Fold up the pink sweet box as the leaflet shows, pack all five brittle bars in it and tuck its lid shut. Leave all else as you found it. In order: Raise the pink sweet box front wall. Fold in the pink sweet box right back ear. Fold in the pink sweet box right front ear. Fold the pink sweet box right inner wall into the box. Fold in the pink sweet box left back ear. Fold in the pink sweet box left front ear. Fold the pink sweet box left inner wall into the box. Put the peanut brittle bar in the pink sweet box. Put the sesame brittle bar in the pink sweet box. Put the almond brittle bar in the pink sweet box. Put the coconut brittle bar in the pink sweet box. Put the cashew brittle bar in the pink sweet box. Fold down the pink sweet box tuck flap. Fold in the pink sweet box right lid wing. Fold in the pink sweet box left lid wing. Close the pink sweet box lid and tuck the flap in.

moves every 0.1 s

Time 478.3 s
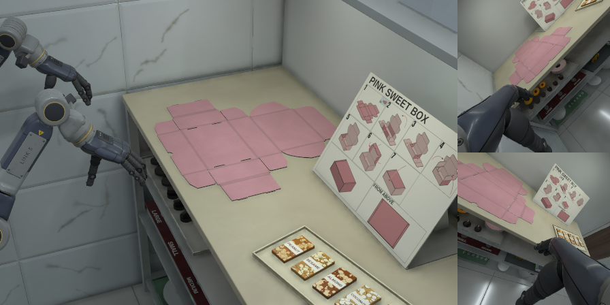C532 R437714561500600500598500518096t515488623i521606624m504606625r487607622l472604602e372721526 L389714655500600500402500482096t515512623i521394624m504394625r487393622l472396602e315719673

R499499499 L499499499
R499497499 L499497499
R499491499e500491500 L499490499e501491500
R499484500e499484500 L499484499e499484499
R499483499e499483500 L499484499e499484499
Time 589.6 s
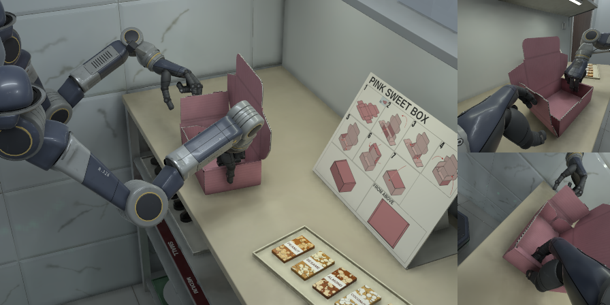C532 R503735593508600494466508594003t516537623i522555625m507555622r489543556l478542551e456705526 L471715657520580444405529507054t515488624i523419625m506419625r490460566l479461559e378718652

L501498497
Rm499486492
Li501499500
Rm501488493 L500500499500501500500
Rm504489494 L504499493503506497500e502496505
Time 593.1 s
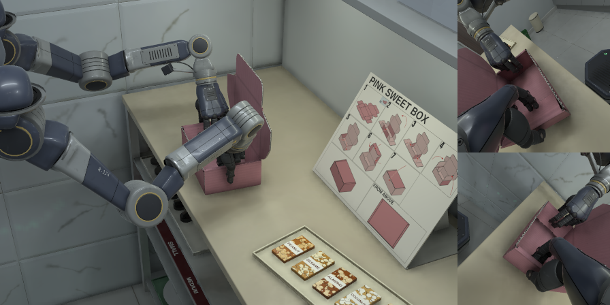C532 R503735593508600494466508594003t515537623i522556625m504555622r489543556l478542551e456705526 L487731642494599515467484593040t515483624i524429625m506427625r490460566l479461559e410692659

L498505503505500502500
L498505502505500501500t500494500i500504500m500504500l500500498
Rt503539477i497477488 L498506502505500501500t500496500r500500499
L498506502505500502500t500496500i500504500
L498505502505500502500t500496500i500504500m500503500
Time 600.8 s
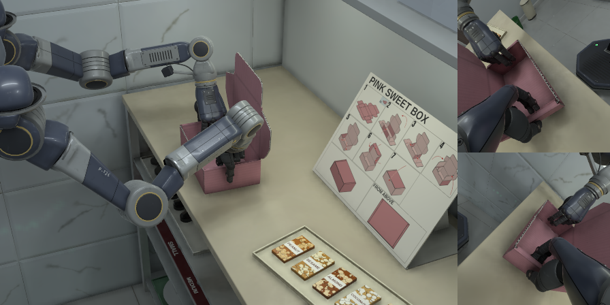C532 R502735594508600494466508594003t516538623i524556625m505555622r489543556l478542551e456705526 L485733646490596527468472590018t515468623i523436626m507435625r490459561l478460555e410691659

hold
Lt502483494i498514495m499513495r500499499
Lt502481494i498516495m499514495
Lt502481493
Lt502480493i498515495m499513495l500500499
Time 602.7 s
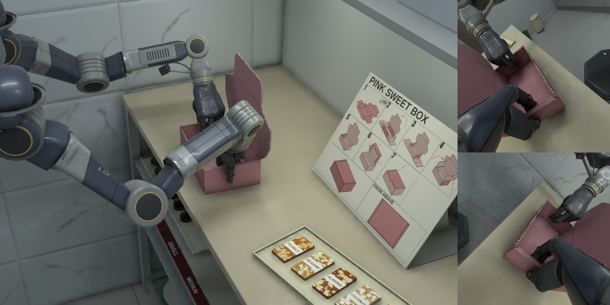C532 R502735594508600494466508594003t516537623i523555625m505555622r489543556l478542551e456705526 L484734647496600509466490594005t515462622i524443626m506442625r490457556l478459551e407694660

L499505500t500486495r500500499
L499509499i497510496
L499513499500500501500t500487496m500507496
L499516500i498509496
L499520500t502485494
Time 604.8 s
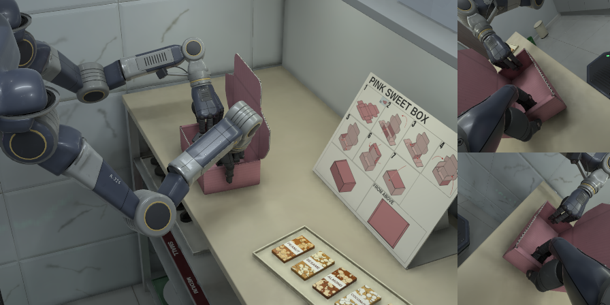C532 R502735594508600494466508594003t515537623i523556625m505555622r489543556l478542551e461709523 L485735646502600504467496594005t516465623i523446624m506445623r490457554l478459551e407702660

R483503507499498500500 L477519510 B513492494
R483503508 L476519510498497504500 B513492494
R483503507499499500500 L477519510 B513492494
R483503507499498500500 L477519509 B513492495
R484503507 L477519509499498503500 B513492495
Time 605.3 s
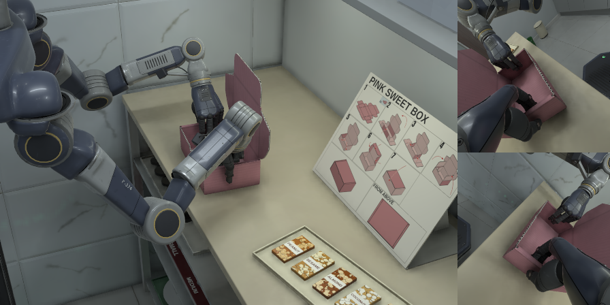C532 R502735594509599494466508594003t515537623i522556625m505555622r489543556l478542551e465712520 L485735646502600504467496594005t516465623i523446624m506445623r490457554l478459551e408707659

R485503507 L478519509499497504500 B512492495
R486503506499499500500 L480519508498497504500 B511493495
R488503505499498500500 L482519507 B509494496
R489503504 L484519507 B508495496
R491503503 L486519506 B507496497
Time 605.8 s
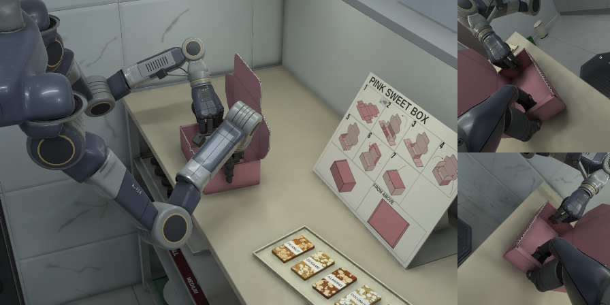C532 R502735594509599494466508594003t515538623i522556625m505556622r489543556l478542551e469713518 L485735646502600505467496594005t516465623i523446624m506445623r490457553l478459551e410710656

R493503502 L488519505498498504500 B506497498
R495503502 L490519504 B504498498
L493519504 B502498499
hold
hold
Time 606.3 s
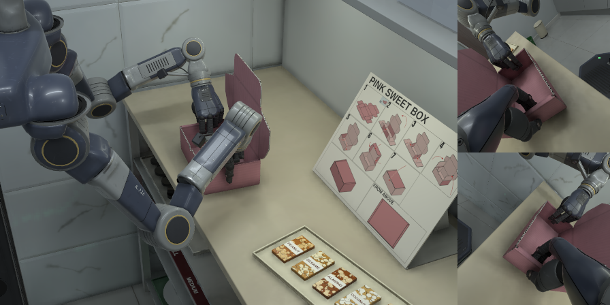C532 R502735594508599494466508594003t515538623i522556625m505556622r489543556l478542551e470714518 L485735646501600505467496594005t516465623i523446624m506446623r490457553l478459551e411711655

hold
R500500501500500500500 L500501501500500500500
hold
Lt501485495m499505498
hold
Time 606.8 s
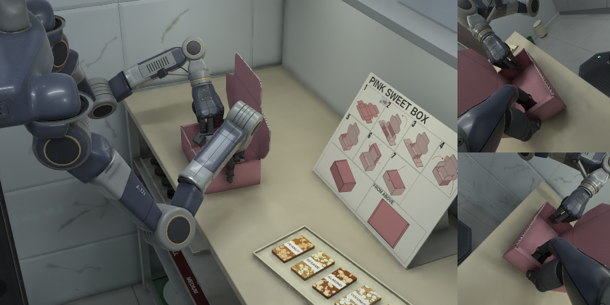C532 R502735594508600494466508594003t515537623i522555624m505555622r489543556l478542551e470714518 L485735647502600505468496595005t515465623i523445624m506445623r490457555l478459551e411711655

hold
R499499499 L499499499500500500500
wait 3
Rt503533483i496478489m500489494 Lt502488496i499507498
Rt501515495i499490496m500495498 L499501499t501495499i499503499m500502499
R499501500t500499500i499500500m500501500 Lt500501500i500499500m500499500
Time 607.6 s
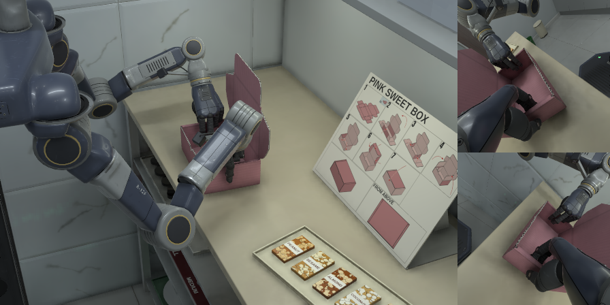C532 R502735594508599494466508594004t516537623i524555625m505555622r489543556l478542551e470714517 L485735647502600505468496595006t515465623i524445625m506444624r490457555l478459551e411711655

Rt499499500i499502500m500502500 L500502499499500501500t500502500i500498500m500498500
Rt499498499i499503500m500503500 Lt500503500i500497500m500497500
Rt500498499i500504500m500504500 Lt500503500i500496500m500496500
Rt500489500i500511500m500512502r500498503l501498502 Lt500511500i500487500m500488501r500502503l500500501
R500500499t500480501i501519501m501521503r500499503l500499502 L499501500t500510500i500487500m500488501r500502507l501502505
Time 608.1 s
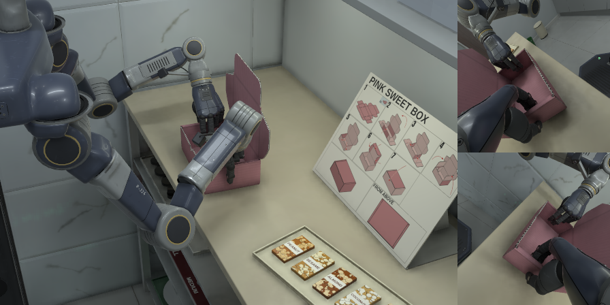C532 R502735594508599494466508594016t515531623i523562625m505562623r490543557l478541552e470714518 L485735647502600504468497595019t515471623i523438625m506438624r490457555l478459551e411711655

Ri501517500m501518502r500498506l501498505 Lt500507501m500491501r500502507l501501504
Rm501509501r500500505l500500504 Lt500503501i500496501m500496501r500501511
Rt500497500i500504500m500503500r500499504l500499502 Lr500501510l501501503
Rm500501500r500500504l500500502 Li500499500m500499500r500500511
Rr500500505 Ll501501503
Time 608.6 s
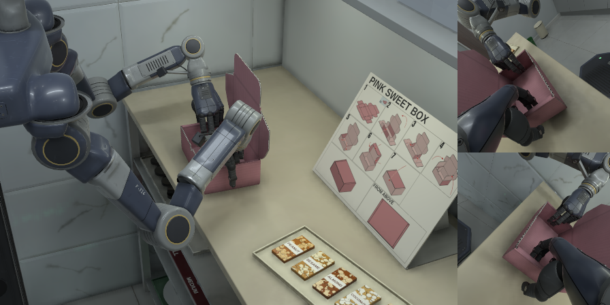C532 R502734594509599495466508594051t515514624i523580625m506580625r490541562l478540557e470714518 L485734647503600504467497594036t515479624i523428626m506428625r490461563l479461557e411711656

Rr500500505l501500502 Lr499499509l500500502
R500501500r500500506 L500505499r499498509
R500487501r500500506l501500501 L500490498
R500468501r501499506l500500501 L501470496500500502500e509487512
R499460499500502501500r500499501 L500460499499498502500r500498501e507478521
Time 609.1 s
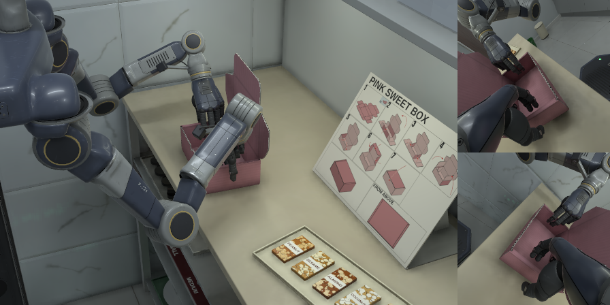C532 R503728595508599494466508594051t515514624i523580625m506580625r490540569l479539559e473712519 L486728647502600504467497594036t515479624i523428625m506428625r490459573l479461559e412708658

R498464496500506501500r500500498 L497462503497496502500r500500497e501475524
R500477491501511501500r500500496 L494474510493492503500r500501496e494478522
R502489486502515501500r500500498 L494486516490488505500r500501496e490486515
R504496484502518501500r500500499 L494493519488486505500e492494508
R505496484502519501500 L494494519488486505500r500500498
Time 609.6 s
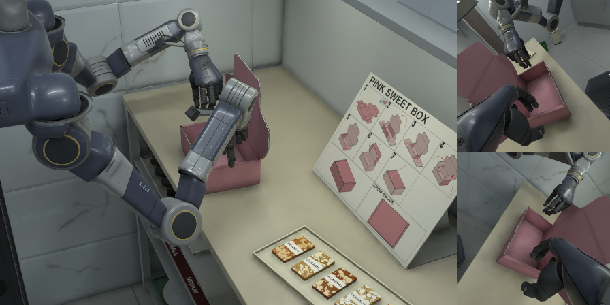C532 R503717590506600495488505599051t515514624i523580625m506580625r490540567l478539559e473712517 L483716653495599490451507587036t515479624i523428625m506428625r490460568l478461559e409700667

R504496483502518501500 L494493520488486506500r500500498
R503496483502518501500 L494493520488486506500
R503496483502518501500 L493494519489486505500
R504496483501518501500 L493494519489486505500
R504496484501518502500 L493493519489486505500
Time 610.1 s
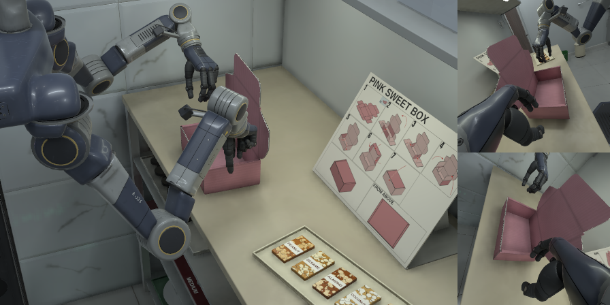C532 R506715581502600498523502597051t515514624i523580625m506580625r490540566l478539559e468716513 L480712663491593465429518568036t515479624i523428625m506428625r490460567l478461559e406700668

R504496484502518501500 L493493519489486505500
R505498484502518501500 L496494515489487505500
R506499484501518501500 L500495511489488505500
R507500485500519500500 L505495507490488505500
R508501486500519500500 L509495504491489504500
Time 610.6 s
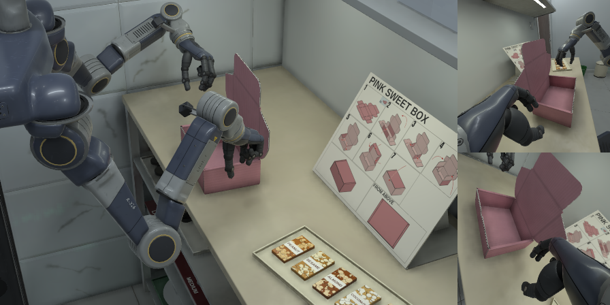C532 R509714573500600500555500583051t515514624i523580625m506580625r490540566l478539559e463719511 L479709671494583445413523543036t515479624i523428625m506428625r490460567l478461559e404699669

R509503486500519500500 L510495502491489504500
R509502486500519500500 L510495502491489504500e500499500
R509502486499519500500 L509495501491489504500
R509502486499518500500 L509495502491489504500
R509502486500518499500 L510496502491489504500
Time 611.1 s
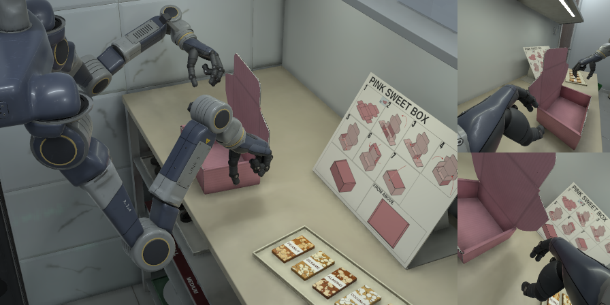C532 R514715566499600500581501558051t515514624i523580625m506580625r490540566l478539559e460721511 L485706672501572430404521520036t515479624i523428625m506428625r490460567l478461559e405700668

R509502486500519499500 L510496501491489504500
R508503486500519500500 L509495501491489504500
R508503486500519500500 L509494501491489504500
R509502486500519500500 L509495501491489504500
R509502486499519500500 L509496501491489505500
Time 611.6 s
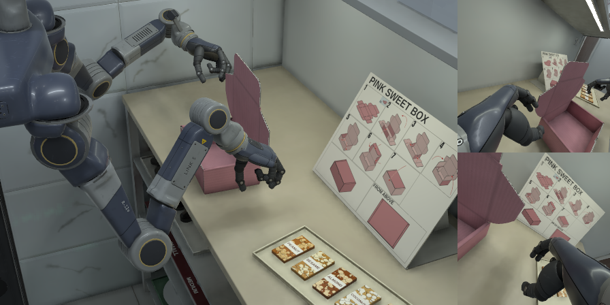C532 R519716559500600501597500525051t515514624i523580625m506580625r490540566l478539559e459722512 L491703673511559420401514497036t515479624i523428625m506428625r490460567l478461559e405702666

R509502486499519500500 L509496501491489505500
R509502486500519500500 L509495501491489504500
R509502486500519500500 L509495501491489504500
R509502486500518500500 L508495501491489504500
R509503486500518499500 L507496500493491503500
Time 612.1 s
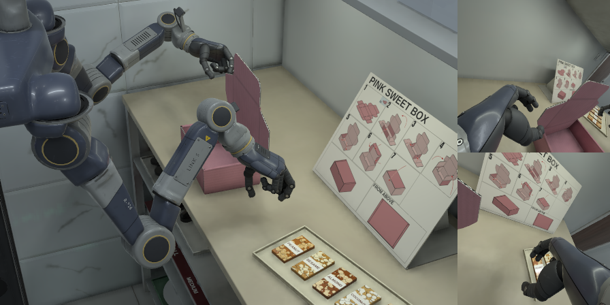C532 R525718552499600500599501490051t515514624i523580625m506580625r490540566l478539559e460721514 L497701674524545414403503475036t515479624i523428625m506428625r490460567l478461559e404705664

R509503486500519499500 L504497500496493502500
R509504486500519500500e508496501 L502498499498496501500
R509505486500519500500
R509506486499519500500
R509506486500519500500
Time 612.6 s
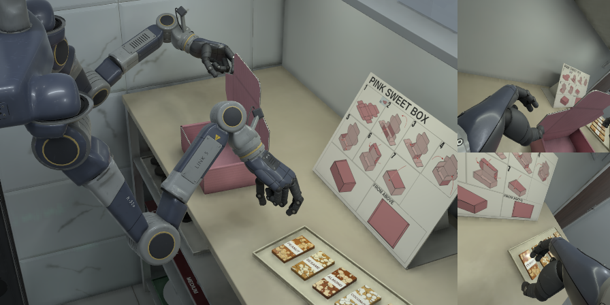C532 R530721544500600500589500455051t515514624i523580625m506580625r490540566l478539559e463719515 L499700674529542414405500468036t515479624i523428625m506428625r490460567l478461559e404707663

R509506486500519500500
R509505486500519500500
R509505486500519500500
R509506486500518500500
R509506486500518500500
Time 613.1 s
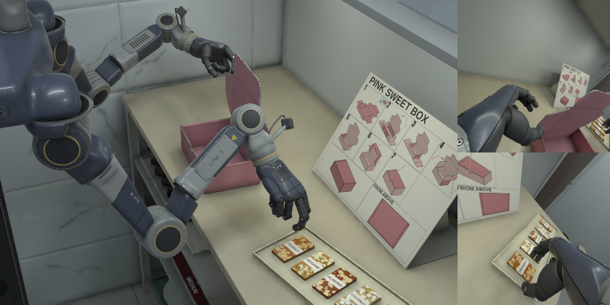C532 R536724537500600500567501426051t515514624i523580625m506580625r490540566l478539559e467717517 L499700674529542414405500468036t515479624i523428625m506428625r490460567l478461559e404707663

R508505487500518500500
R505503491500513500500
R502501496
hold
hold
hold
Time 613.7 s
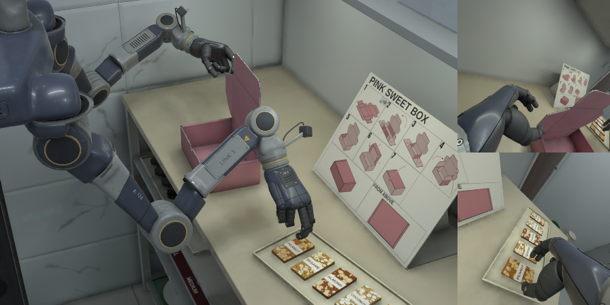C532 R538726534500600500552501415051t515514624i523580625m506580625r490540566l478539559e469715519 L499700674529542414405500468036t515479624i523428625m506428625r490460567l478461559e404707663

hold
R499501499500492499500t500493500i500507500m500507500
R499502498500485499500t500485500i500515500m500515500
R499502498500482500500t500479500i500520500m500520500
R499502498500482500500t500485500
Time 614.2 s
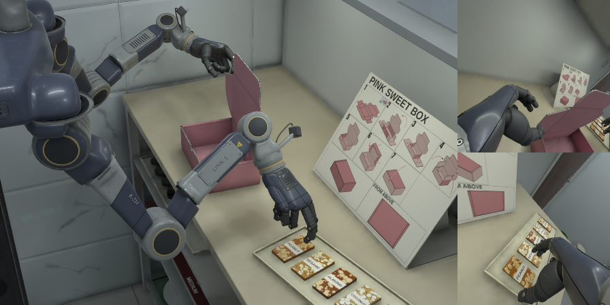C532 R538726534500600500570500428088t515495625i524599626m506598625r490540566l478539559e466718516 L499700674529542414405500468036t515479624i523428625m506428625r490460567l478461559e404707663

R499503498500482500500
R499503499500482500500
R500502499500482500500
R500502498500482499500
R499502498501482499500
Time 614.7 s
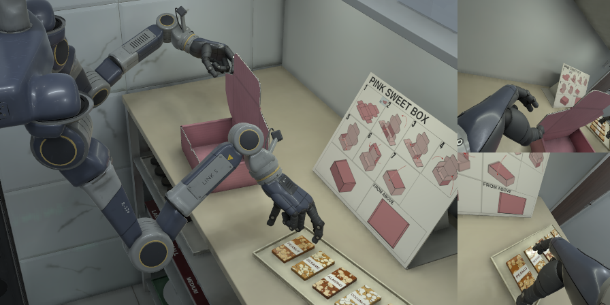C532 R538728533500600500590500456094t515492624i523601625m506601625r490540566l478539559e460721511 L499700674529542414405500468036t515479624i523428625m506428625r490460567l478461559e404706663

R499502498501483500500e492504490
R499503498500483500500
R499503499500482500500
R499502499500482500500
R500502498500482500500
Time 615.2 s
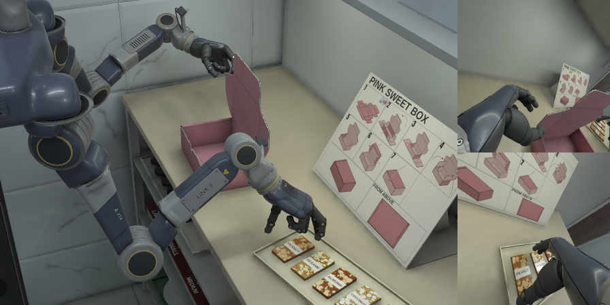C532 R538730533500600500599500489094t515492624i523601625m506601625r490540566l478539559e455723507 L499700674529542414405500468036t515479624i523428625m506428625r490460567l478461559e404706663

R500503498501482500500
R499503498501483499500
R499502498500483499500
R500502499500482500500
R500502499500482500500
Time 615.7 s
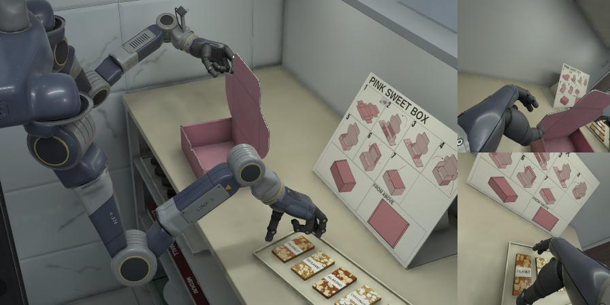C532 R539731533500600500597500523094t515492624i523601625m506601625r490540566l478539559e453724504 L499700674529542414405500468036t515479624i523428625m506428625r490460567l478461559e404706663

R499502498500482500500
R499502498501482500500
R500503499501483500500
R500505498500484500500
R499507499500485500500
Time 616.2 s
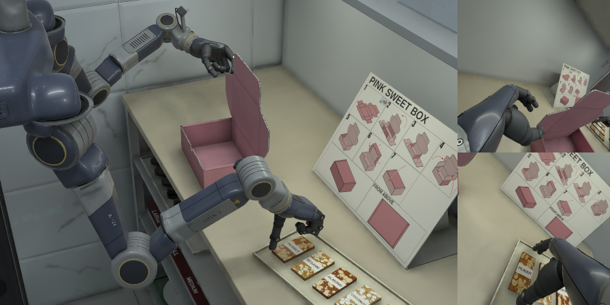C532 R539733532500600500585500553094t515492624i523601625m506601625r490540566l478539559e454723502 L499700674529542414405500468036t515479624i523428625m506428625r490460567l478461559e404706663

R499516499500491500500
R499523499
R499517499
hold
hold
hold
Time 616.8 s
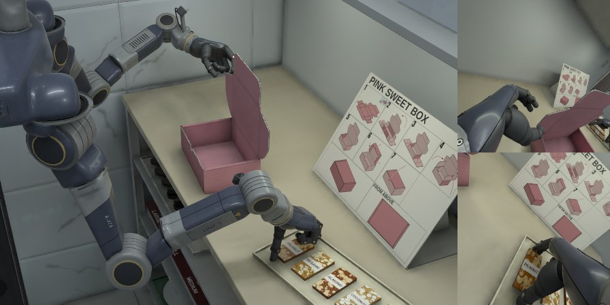C532 R539740532501600500582500557094t515492624i523601625m506601625r490540566l478539559e452724502 L499700674529542414405500468036t515479624i523428625m506428625r490460567l478461559e404706663

Rt500505500i500495500m500494500
hold
Rt500504500i500496500
Rt500499500i500501500m500494501
Rt500505501i500498500m500497501r500500499
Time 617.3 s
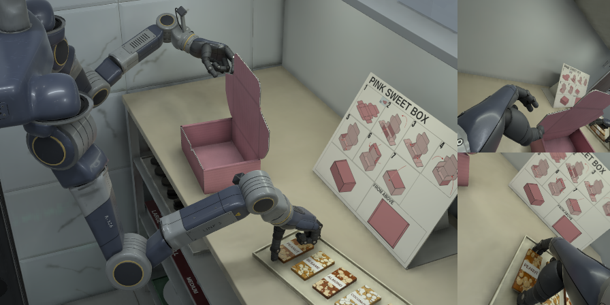C532 R539740532501600500582499557089t515494624i523598625m506597625r490540566l478539559e452724502 L499700674529542414405500468036t515479624i523428625m506428625r490460567l478461559e404706663

Rt500510502i500496501m500495501r500500497l501500498
Rt500515502i500494501m500494500
Rt500513501r500500497l501500497
Ri500494501m500493500r500500497
Rt500511501r500500497l500500498
Rr500500497l500500498
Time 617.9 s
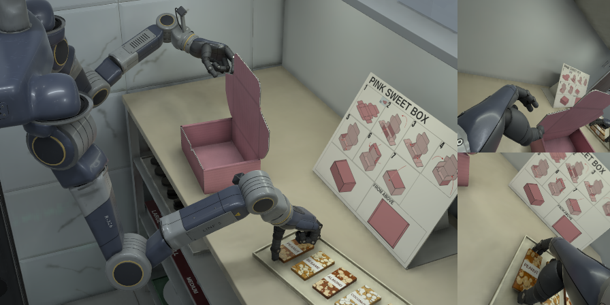C532 R539740532501600500582499557085t515497624i524597626m506598625r490540561l479540555e452724502 L499700674529542414405500468036t515479624i523428625m506428625r490460567l478461559e404706663

hold
Rr500501497l500501498
R499493499
R499480499r500501498l500501498
R497469506500503500500
R491466516500509500500r500501498l500501498e512495501
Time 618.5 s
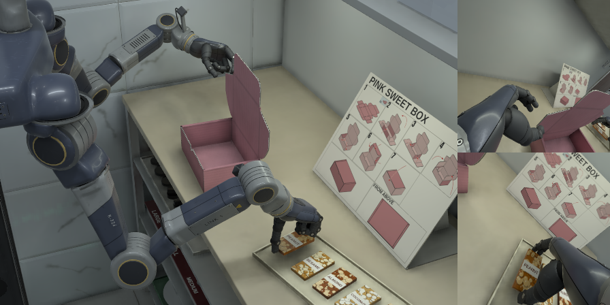C532 R538733533500600500583500556085t515497624i524597626m506597625r490541558l478541552e455723502 L499700674529542414405500468036t515479624i523428625m506428625r490460567l478461559e404706663

R486467526500514500500e511496505
R483467531500517500500
R481473533500519500500i499494501r499502499
R480485531500520500500
R480495529500519500500
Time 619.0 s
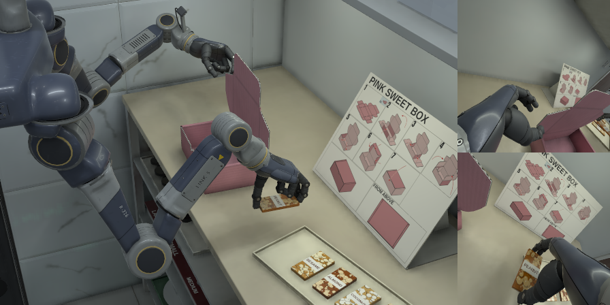C532 R529719550500600500597500526085t515497624i523597626m506597625r490543556l478542551e460721508 L499700674529542414405500468036t515479624i523428625m506428625r490460567l478461559e404707663

R479497529500519500500
R479497529500519500500
R479496529501519500500
R479496529501519500500
R479497529500519500500
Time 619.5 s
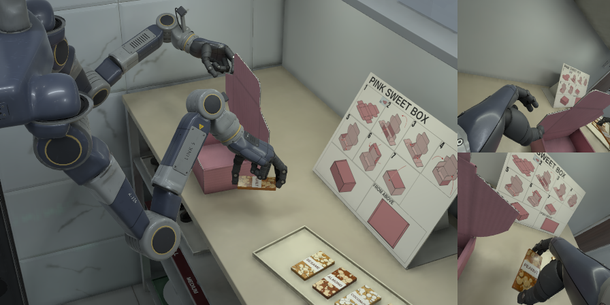C532 R518717566501600500599499490085t515497624i523597626m506597625r490543556l478542551e463719519 L499700674529542414405500468036t515479624i523428625m506428625r490460567l478461559e404707663

R482495526500517500500e498494536
R487496520500513500500e479500544
R488499515500511501500e471501542
R488500513500510501500e472499536
R486499520500510500500e474494536
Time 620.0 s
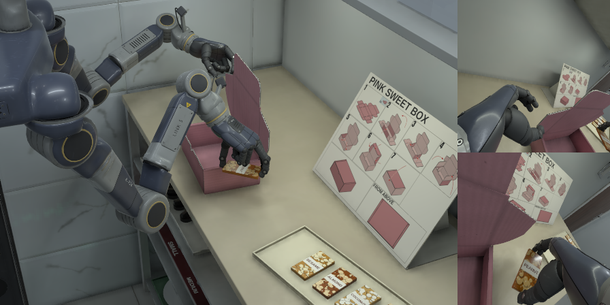C532 R510716577500600500594500465085t515497624i523597626m506597625r490543555l478542551e453718539 L499700674529542414405500468036t515479624i523428625m506428625r490460567l478461559e404706663

R483498530500511500500e474489540
R481498540500508499500e475484541
R481499547e475481538
R482499551e475477537
R482499551500500500500e477473535
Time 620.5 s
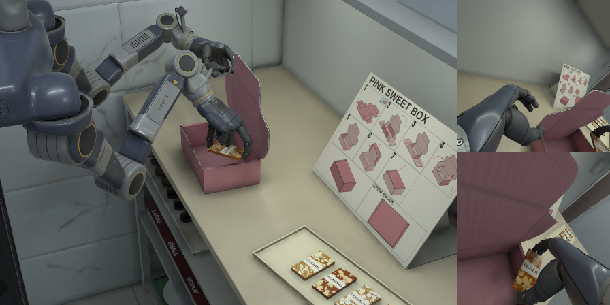C532 R501716600501600500589499454085t515497624i523597626m506597625r490543555l478542551e439709560 L499700674529542414405500468036t515479624i523428625m506428625r490460567l478461559e404707663

R484509546e485478524
R487523537e492488512
R492538522
R497548508
R499546499
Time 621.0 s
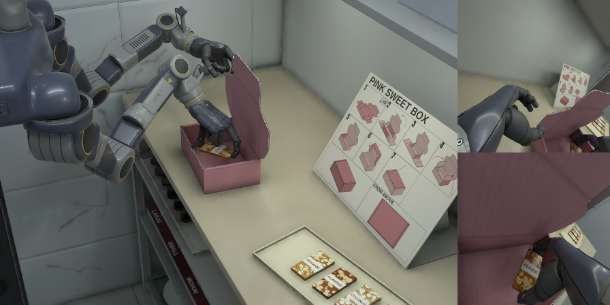C532 R496731618500600499589499454085t515497624i523597626m506597625r490543555l478542551e434705565 L499700674529542414405500468036t515479624i523428625m506428625r490460567l478461559e404706663

R499534497
R499518498
R500506499
hold
hold
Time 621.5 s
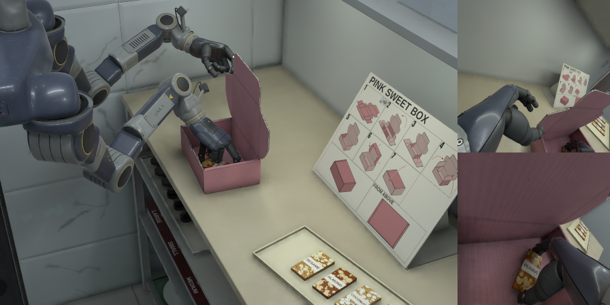C532 R496741617501600500589499454086t515496624i523597626m506597625r490543555l478542551e433708563 L499700674529542414405500468036t515479624i523428625m506428625r490460567l478461559e404706663

Ri500494501
Rt500505501i500497500m500497500
Rt500499500i500501500m500501500
Rt500499500i500502500m500502500
Rt500498500i500503500m500503500
R499500498t500498500i500503500m500504500
Rt500498500i500501500
hold
Rm500502500
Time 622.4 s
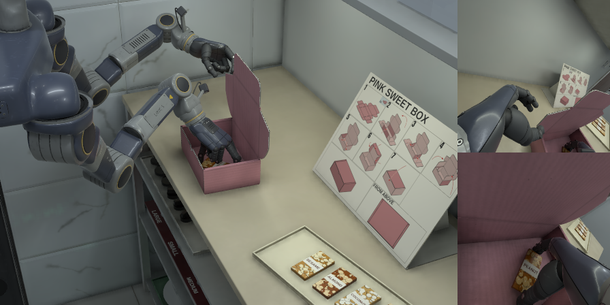C532 R496741617501600500589499454094t515492624i523600625m506601625r490543555l478542551e433708562 L499700674529542414405500468036t515479624i523428625m506428625r490460567l478461559e404706663

R500490499
R500475499
R500459499i500501500r500498504l500499503
R499449499
R499459499r500498507l501498506
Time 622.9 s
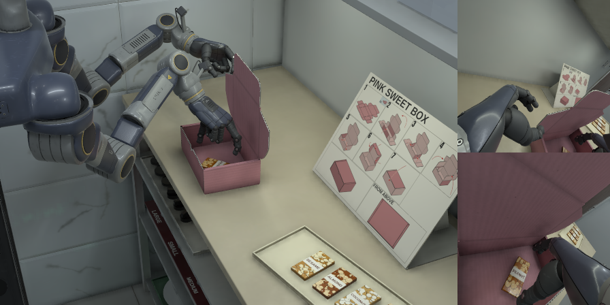C532 R496723618501600500589499454095t515492624i523601625m506602625r490541559l478541554e434704566 L499700674529542414405500468036t515479624i523428625m506428625r490460567l478461559e404706663

R499481499m500499500l500499503
Rr500500504l500500503
R500500498r500500502l500500502
Rt500501500m500498500r500500503l501499503
R503494487t500510500i500491500m500490500
